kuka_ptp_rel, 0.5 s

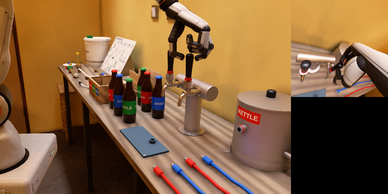R joints -20 8 87 -38 63 18, 659 174 306, -2 -1 -100, 99 -13 -1, 17, tips 24 39 154, 24 94 157, 9 62 105, -14 58 91, -31 57 82. Torso joints 412. Base. Camera 449 -704 467, 7 95 -31, 100 -6 1

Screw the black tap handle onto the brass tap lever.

PTP_REL {A1 8.37, A2 1.39, A3 -1.69, A4 31.45, A5 -2.76, A6 -51.61}
SET_ring({ring_x 0.0, ring_y -0.2, ring_z 1.0})
SET_little({little_x 0.6, little_y -0.7, little_z 2.1})
